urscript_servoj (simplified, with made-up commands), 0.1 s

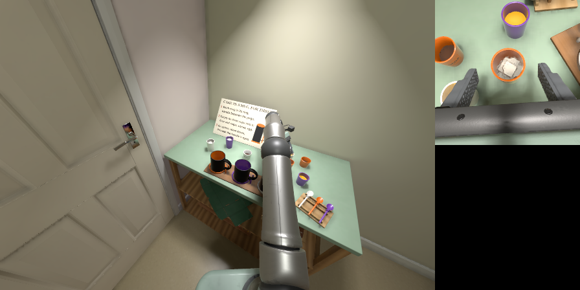R joints 9 63 -17 43 -18 98 -56, 614 -266 109, -51 -39 -77, -60 80 0, 80. Torso joints 425. Camera 19 147 668, 78 -2 -63, -3 -100 0
servoj([0.1522, 1.1005, -0.2910, 0.7502, -0.3105, 1.7137, -0.9699])
rq_move(70)
set_torso([0.425])

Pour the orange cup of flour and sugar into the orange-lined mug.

servoj([0.1508, 1.0977, -0.2914, 0.7549, -0.3108, 1.7097, -0.9685])
